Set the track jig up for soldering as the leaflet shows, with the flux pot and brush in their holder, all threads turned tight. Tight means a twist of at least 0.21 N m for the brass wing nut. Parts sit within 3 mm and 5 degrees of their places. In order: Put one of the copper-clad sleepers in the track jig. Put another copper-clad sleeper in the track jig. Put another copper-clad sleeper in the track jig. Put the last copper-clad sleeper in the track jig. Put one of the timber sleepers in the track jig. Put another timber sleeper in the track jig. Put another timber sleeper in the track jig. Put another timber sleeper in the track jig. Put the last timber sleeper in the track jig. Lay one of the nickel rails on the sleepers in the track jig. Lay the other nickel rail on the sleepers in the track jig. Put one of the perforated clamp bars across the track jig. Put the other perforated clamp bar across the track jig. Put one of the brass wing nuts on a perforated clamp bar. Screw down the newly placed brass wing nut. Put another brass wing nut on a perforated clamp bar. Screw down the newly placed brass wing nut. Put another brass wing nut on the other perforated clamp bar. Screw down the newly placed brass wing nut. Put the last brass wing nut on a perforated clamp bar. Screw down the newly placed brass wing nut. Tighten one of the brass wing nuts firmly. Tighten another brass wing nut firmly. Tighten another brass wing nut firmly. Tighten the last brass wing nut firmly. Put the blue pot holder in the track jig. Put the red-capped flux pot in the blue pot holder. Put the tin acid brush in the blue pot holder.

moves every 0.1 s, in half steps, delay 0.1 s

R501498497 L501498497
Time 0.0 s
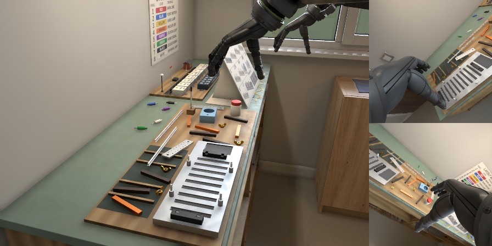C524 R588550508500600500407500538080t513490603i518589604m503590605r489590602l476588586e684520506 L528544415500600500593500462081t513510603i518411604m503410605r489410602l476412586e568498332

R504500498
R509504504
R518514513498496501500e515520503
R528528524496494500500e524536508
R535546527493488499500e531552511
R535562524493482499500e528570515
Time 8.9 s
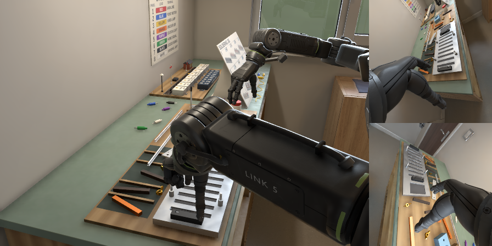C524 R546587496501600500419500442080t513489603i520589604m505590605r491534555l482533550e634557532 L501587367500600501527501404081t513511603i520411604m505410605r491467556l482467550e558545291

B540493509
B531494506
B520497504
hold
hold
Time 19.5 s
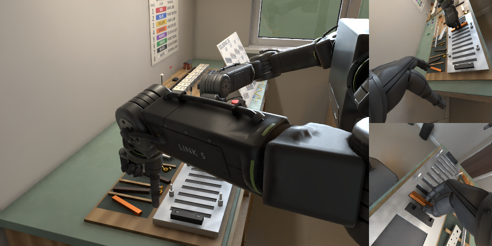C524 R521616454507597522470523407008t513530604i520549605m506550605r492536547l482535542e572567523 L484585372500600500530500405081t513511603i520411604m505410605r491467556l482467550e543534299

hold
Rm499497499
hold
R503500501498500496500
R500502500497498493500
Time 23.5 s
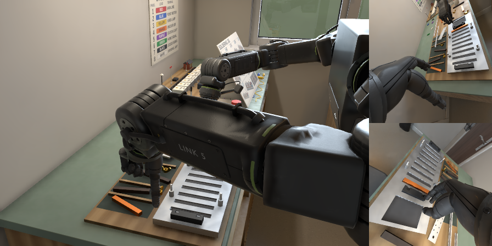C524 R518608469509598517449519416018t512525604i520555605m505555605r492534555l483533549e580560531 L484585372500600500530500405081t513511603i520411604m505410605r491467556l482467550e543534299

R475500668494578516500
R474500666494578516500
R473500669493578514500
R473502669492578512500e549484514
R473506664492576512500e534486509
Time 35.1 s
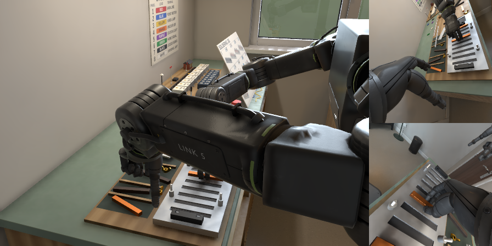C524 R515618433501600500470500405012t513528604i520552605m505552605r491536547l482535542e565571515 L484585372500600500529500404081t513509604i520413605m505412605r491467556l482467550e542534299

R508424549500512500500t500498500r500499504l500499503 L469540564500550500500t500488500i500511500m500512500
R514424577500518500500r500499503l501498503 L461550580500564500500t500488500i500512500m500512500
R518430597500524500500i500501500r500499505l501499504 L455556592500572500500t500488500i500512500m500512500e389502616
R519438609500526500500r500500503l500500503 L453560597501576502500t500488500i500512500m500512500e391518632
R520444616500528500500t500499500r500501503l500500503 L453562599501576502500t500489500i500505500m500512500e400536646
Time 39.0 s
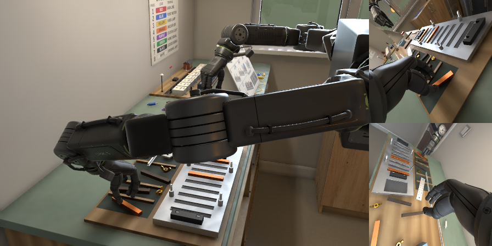C524 R525585503500600500421500439015t513525604i520553605m505553605r492534555l482533550e613546542 L465617407500600500437500422020t513477605i520444605m505445605r491466556l482467550e506548354

L501526497
L504518498
L504510498
hold
hold
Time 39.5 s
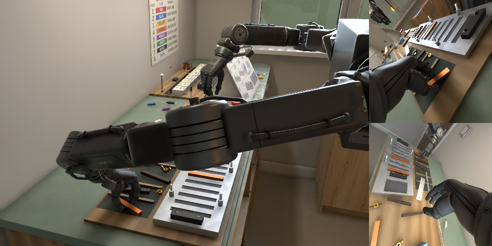C524 R525585503501600500421500439015t513525604i520553605m505553605r492534555l482533550e613546542 L465622407500600500438500422020t513477605i520444605m505445605r491466556l482467550e507551354

L501498497t500496500i500502500m500503500
Lt500494500i500504500m500505500
Lt500494500m500505500
Lt500495500i500504501m500505500
Li500504501
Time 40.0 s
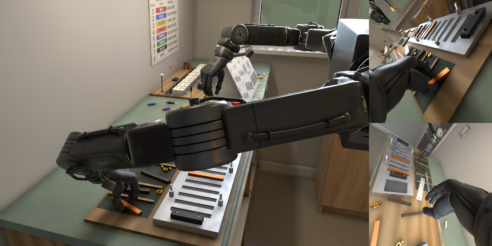C524 R525585503501600500421500439015t513525604i520553605m505553605r492534555l482533550e613546542 L465622407500600500438500422012t513472605i520447605m505449606r491466556l482467550e507551355

Li500500499m500502499
Lt500493497i500501498m500503498r500500499l500500499
Lt501488496i499503498m500505497r500500497l501500498
hold
Lt501489496i499505499m499506497l501500498
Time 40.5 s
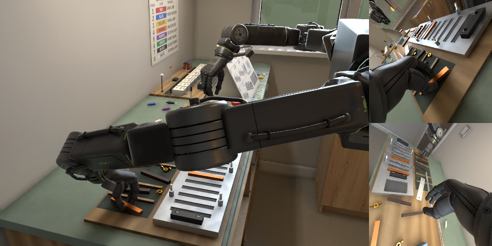C524 R525585503501600500421500439015t513525604i520553605m505553605r492534555l482533550e613546542 L465622407500600500438500422009t513471605i520449605m505450605r491466555l482467550e507551355

Lr500500498l501500498
Lr500500498
Lt500489496r500500498l500500498
hold
Lr500500498l500500498
L504492498
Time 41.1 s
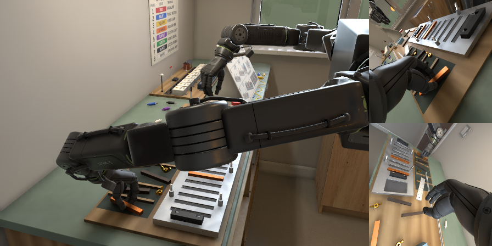C524 R525585503501600500421500439015t513525604i520553605m505553605r492534555l482533550e613546542 L465622407500600500438500422008t513470604i520449605m505450605r492466551l482467546e507551355

L504480498
L509458496r500499498l500499499
L520436496498496501500e498454466
L542428491494490501500e510436437
Re496502500 L575434483488480503500e518426411
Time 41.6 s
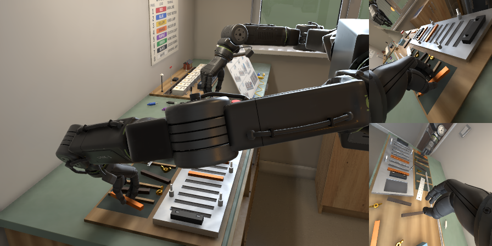C524 R525585503501600500421500439015t513525604i520553605m505553605r492534555l482533550e613546542 L466617406499600500438500422008t513470604i520449605m505450605r492466548l482466544e507547351

L604452474483472505500r500499499l500499499e532428397
L623474471482466508500e537434404
L631492470482464508500
L635506470482464510500e542466421
L622518474486470508500e537494434
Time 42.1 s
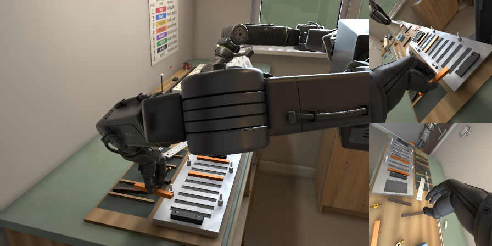C524 R525585503501600500421500439015t513525604i520553605m505553605r492534555l482533550e613546542 L482608402496599489452488413008t513470604i520449605m505450605r492465547l482465543e513532332

Re496492502 L598532479490476507500e524516455
L566538487493484505500e513528475
L536536493e504530489
L516526497498496501500e499522498
L508516499e498514501
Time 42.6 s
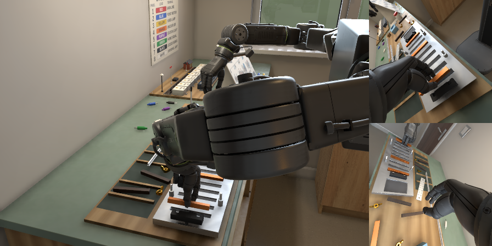C524 R525585503501600500421500439015t513525604i520553605m505553605r492534555l482533550e612545542 L503614397493597479470478407008t513470604i520449605m505450605r492465547l482465543e518534323

Re500506500
hold
hold
Lt499489496r500499499
hold
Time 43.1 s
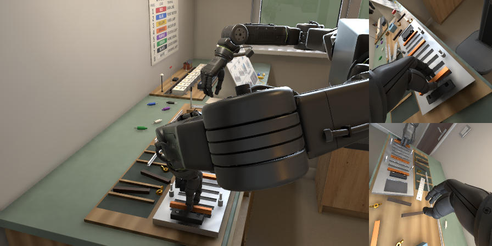C524 R525585503500600500421500439015t513525604i520553605m505553605r492534555l482533550e613546542 L504616397493597478471477407008t513470604i520449605m505450605r492465547l482465543e518536322

hold
hold
hold
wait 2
L502500499499504498500
L502502499498506494500
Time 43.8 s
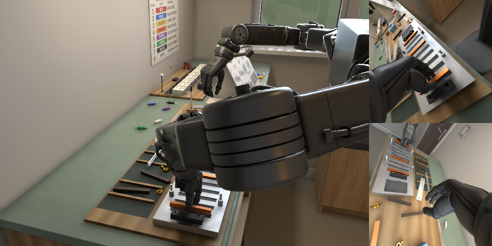C524 R525585503500600500421500439015t513525604i520553605m505553605r492534555l482533550e613546542 L504616397493597478471477407008t512470604i520449605m505450605r492464547l482465543e518536322

L502504499
L500504500
L500504500500502500500
L502504499
hold
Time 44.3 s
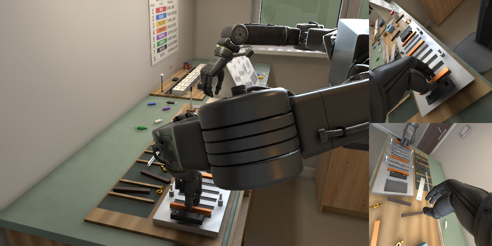C524 R525585503501600500421500439015t513525604i520553605m505553605r492534555l482533550e613546542 L504617397495597478467477408008t512470604i520449605m505450605r492464547l482465543e517537324

hold
L503500501
hold
hold
hold
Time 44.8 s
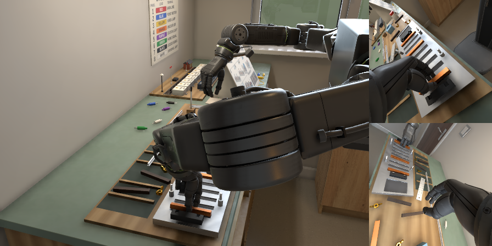C524 R525585503501600500421500439015t513525604i520553605m505553605r492534555l482533550e613546542 L504618398494597478467477408008t512470604i520449605m505450605r492464547l482465543e517537324

Lt501492498i500503499m500505498
Lt500497499i500501499m500502499
Lt500501500i500499500m500499500
Lt500501500i500498500m500498500
Lt500501500i500498500m500498500
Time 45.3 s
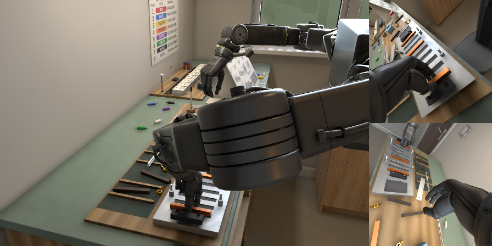C524 R525585503501600500421500439015t513525604i520553605m505553605r492534555l482533550e613546542 L504618398494597478467477408010t512471604i520449605m505449605r492464547l482465543e517537324

Lt500502500i500497500m500497500
Li500496500m500497500
Lt500502500
Lt500502500i500497501
Lt500503500i500497501m500498501
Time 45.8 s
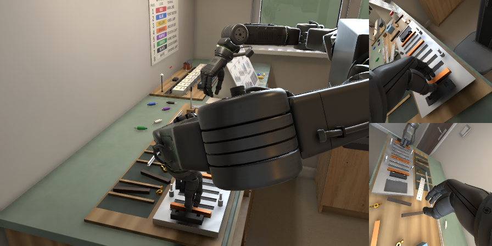C524 R525585503501600500421500439015t513525604i520553605m505553605r492534555l482533550e613546542 L504618398494597478467477408014t512473604i520446604m505446605r492464547l482465543e517537324

hold
Lt500503500m500499500
L501500497
Lt500503500
Lt500504501
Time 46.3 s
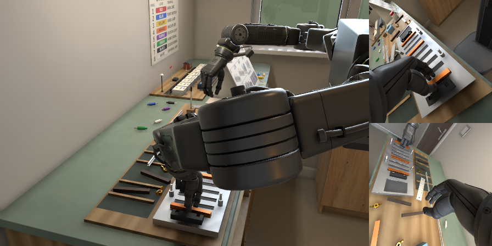C524 R525585503500600500421500439015t513525604i520553605m505553605r492534555l482533550e613546542 L504617398494597478467477408015t512473604i519445605m505445605r492464547l482465543e517537324

Li500497501
Rt500498500i500502500m500502500
R504504500500506500500m500503500 L501488497m500501500
R507512506500514500500 L500468496t500505501
R514524512500528500500m500501500 L493442488503492501500i501499500
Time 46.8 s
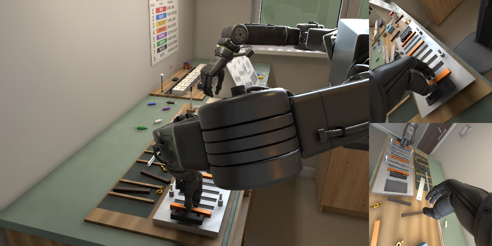C524 R525585503500600500421500439017t512524604i520554605m505554605r492534555l482533550e613546542 L504617398494597478467477408016t512473604i519445605m505445605r492464547l482465543e517537324

R519536520501542502500 L485422476507484501500t500502500i500503499e530472459
R532548523500556500500 L474412461510474502500r500501503l500500502
R542556526500566500500 L466412452514466503500t501499500i500502500l500501503
R556562524500570500500 L460418443514462503500r500502506l501502505
R570566520501572502500 L459424439516460502500r500501503
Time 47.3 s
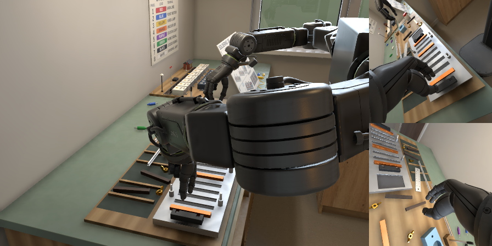C524 R529593508501600500406501467019t512524604i520555605m505556605r492534555l482533550e621544541 L500602393495598482479482404019t512477604i519445605m505446605r492465549l482465545e524532315

R583570514501570502500 L456428438516460502500m501499500r500502503l500500502
R589574509501568502500 L457432440516458502500r500501503l500500501
R580574504500556500500 L457438440513458501500r500500502l500500501
R560570502500540500500 L457442440513458499500l500500501
R538556501500524500500 L461460445513462499500r500500501l500500501
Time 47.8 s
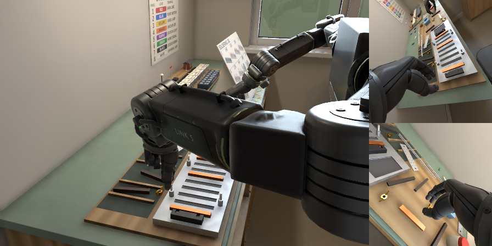C524 R544606511500600500401500511019t512524604i520555605m505556605r492534555l482533550e632540540 L492589382498600492505492400019t513476604i520445605m506445605r492467554l482467548e537533303

R518540501 L467478453511468500500l500500501
R509524500 L477498466508476499500
L487512480
L493514490
hold
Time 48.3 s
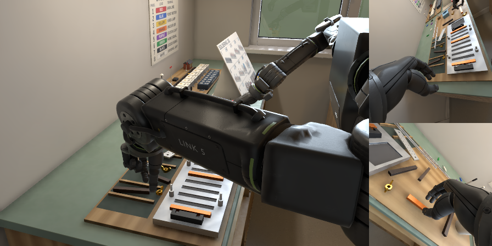C524 R550616511500600500403500525019t512524604i520555605m505556605r492534555l482533550e633541540 L484583372500600500529500404019t513476604i520445605m506445605r492467555l482467550e543535299

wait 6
R503500501
hold
hold
hold
R502504499
R502512499
